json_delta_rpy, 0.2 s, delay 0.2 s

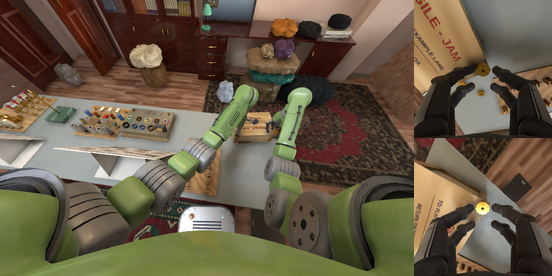R 538 -367 112, 0 0 -100, -83 -56 0, 31, tips 19 -24 147, 18 23 146, -18 23 147, -18 -23 147. L 544 -151 112, 0 0 -100, -92 40 0, 31, tips 18 24 147, 18 -23 147, -18 -23 146, -18 23 146. Base. Camera 103 -1 754, 52 1 -85, 2 -100 0

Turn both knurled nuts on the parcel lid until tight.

{"right": {"rotation": {"roll": 0.0, "pitch": 0.0, "yaw": -0.2}, "grip": 0.23, "thumb": {"thumb_x": 0.0, "thumb_y": 2.7, "thumb_z": 0.0}, "index": {"index_x": 0.0, "index_y": -2.1, "index_z": 0.0}, "middle": {"middle_x": 0.0, "middle_y": -1.8, "middle_z": 0.7}, "ring": {"ring_x": 0.0, "ring_y": 2.5, "ring_z": 0.8}}, "left": {"grip": 0.22, "thumb": {"thumb_x": 0.0, "thumb_y": -2.4, "thumb_z": 0.0}, "index": {"index_x": 0.0, "index_y": 2.9, "index_z": 0.0}, "middle": {"middle_x": 0.0, "middle_y": 2.1, "middle_z": 0.5}, "ring": {"ring_x": 0.0, "ring_y": -2.1, "ring_z": 0.5}}}
